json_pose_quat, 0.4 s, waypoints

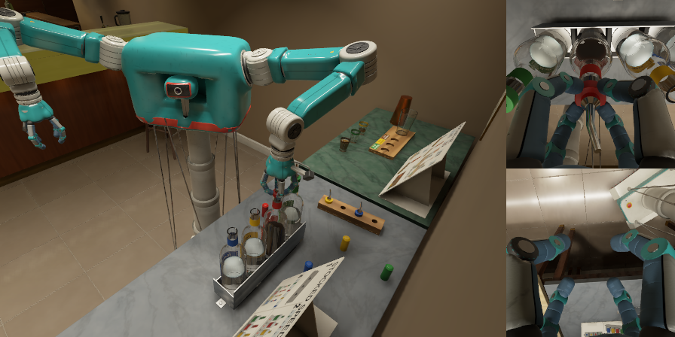R 369 -339 354, 0 1 -100, -18 98 1, 56, tips 0 -35 123, 34 0 123, 0 35 123, -35 0 123. L 375 392 289, -1 -1 -100, 97 24 -2, 23, tips 0 18 122, 18 0 121, 0 -19 122, -19 0 122. Base. Camera 985 440 814, -79 -16 -59, -21 98 2
{"right": {"position": [0.369, -0.339, 0.354], "rotation": [0.001, 0.092, -0.996, -0.004], "gripper": 0.056, "thumb": [0.000, -0.035, 0.123], "index": [0.034, 0.000, 0.123], "middle": [0.000, 0.035, 0.123], "ring": [-0.035, 0.000, 0.123]}, "left": {"position": [0.375, 0.392, 0.289], "rotation": [0.004, -0.615, -0.789, 0.007], "gripper": 0.023, "thumb": [0.000, 0.018, 0.122], "index": [0.018, 0.000, 0.121], "middle": [0.000, -0.019, 0.122], "ring": [-0.019, 0.000, 0.122]}, "base": [0.000, 0.000, 0.000]}

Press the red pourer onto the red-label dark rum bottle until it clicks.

{"right": {"position": [0.369, -0.339, 0.355], "index": [0.035, 0.000, 0.123], "middle": [0.000, 0.035, 0.124], "ring": [-0.034, 0.000, 0.123]}, "left": {"position": [0.374, 0.392, 0.268], "gripper": 0.008, "thumb": [0.000, -0.007, 0.105], "index": [-0.016, 0.000, 0.096], "middle": [-0.001, 0.018, 0.094], "ring": [0.017, 0.000, 0.095]}}
